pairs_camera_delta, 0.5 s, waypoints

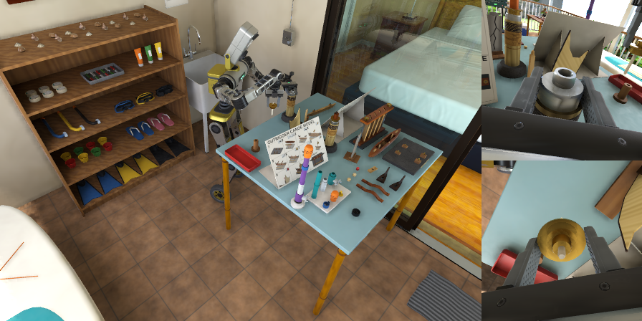R 210 -362 1941, -1 74 67, 100 0 2, 55. L 368 -477 2116, 14 70 -70, -99 9 -10, 46. Base. Camera 2211, 0 -74 -68

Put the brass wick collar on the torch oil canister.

R: position x=+105 y=-141 z=+62 rotation rx=+0.3 ry=-23.7 rz=-22.3 grip=-10 | L: position x=+0 y=+0 z=+0 rotation rx=+0.1 ry=+0.0 rz=+0.1 grip=-10 | base forward=+0 left=+0 turn_left=+0.0
